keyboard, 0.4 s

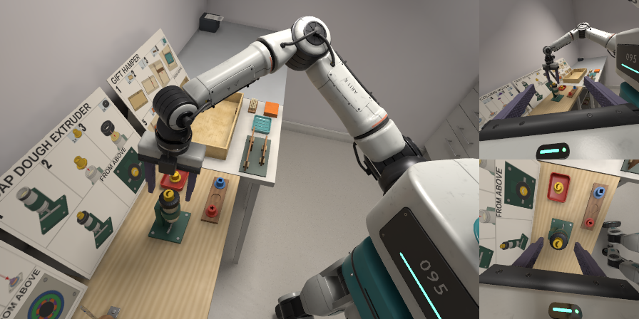R -107 546 387, -11 99 2, 99 11 -11, 80. L 152 373 1, -40 7 91, 91 10 39, 128. Base. Camera 721, 9 73 68, 99 -12 0

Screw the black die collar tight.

R> d20 r22 w1 i3 q10 j12
